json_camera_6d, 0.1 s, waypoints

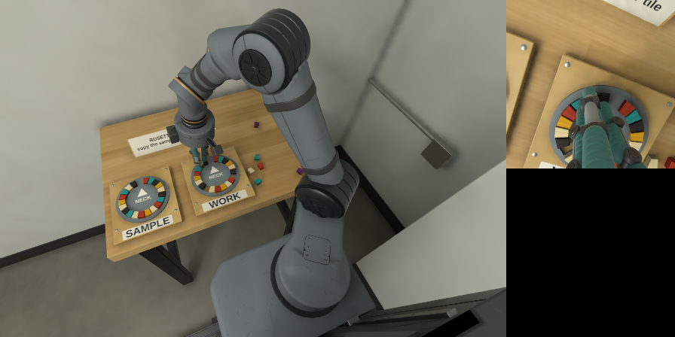R -173 -28 781, -13 48 87, 6 -87 49, 17. Base. Head -22 56. Camera 682, 0 -56 -83
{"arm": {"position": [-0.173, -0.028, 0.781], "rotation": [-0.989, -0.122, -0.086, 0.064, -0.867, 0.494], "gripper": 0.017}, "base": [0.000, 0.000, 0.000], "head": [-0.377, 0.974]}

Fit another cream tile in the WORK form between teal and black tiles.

{"arm": {"position": [-0.173, -0.022, 0.790], "rotation": [-0.990, -0.112, -0.085, 0.056, -0.868, 0.494], "gripper": 0.011}, "base": [0.000, 0.000, 0.000], "head": [-0.375, 0.971]}
